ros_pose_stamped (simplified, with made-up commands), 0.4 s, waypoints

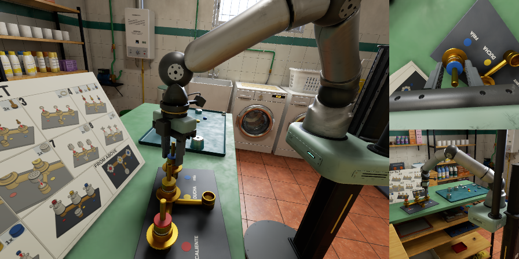R 608 229 945, 0 0 -100, -75 66 0, 40. Base. Camera 578 654 1210, -5 -92 -39, -100 2 8
pose: {position: {x: 0.6078, y: 0.2294, z: 0.9448}, orientation: {x: 0.410, y: -0.912, z: 0.000, w: 0.000}}
gripper: {position: 0.0404}
base: {forward: 0.0000, left: 0.0000, turn_left: 0.000}

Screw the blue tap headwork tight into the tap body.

pose: {position: {x: 0.6070, y: 0.2299, z: 0.9446}, orientation: {x: 0.774, y: -0.633, z: 0.001, w: 0.001}}
base: {forward: -0.0002, left: 0.0000, turn_left: 0.000}
